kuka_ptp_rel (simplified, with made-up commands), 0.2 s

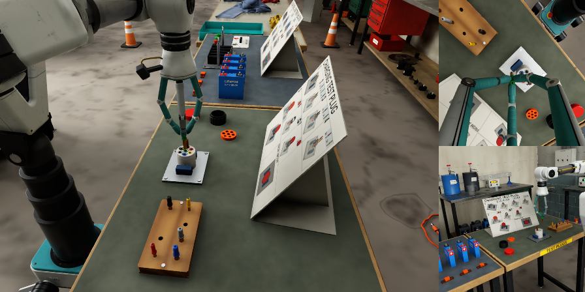R joints 117 36 -97 122 109 -87 -20, 484 -67 156, 0 -1 -100, -24 97 -1, 5, tips 0 -8 199, 8 5 199, -9 5 199. Torso joints 308. Base. Camera 626 -654 545, -7 80 -59, 100 9 0

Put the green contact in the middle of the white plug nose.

PTP_REL {A1 -1.24, A2 -2.39, A3 -1.23, A4 0.32, A5 -1.82, A6 2.10, A7 2.30}
GRIP(0.0)
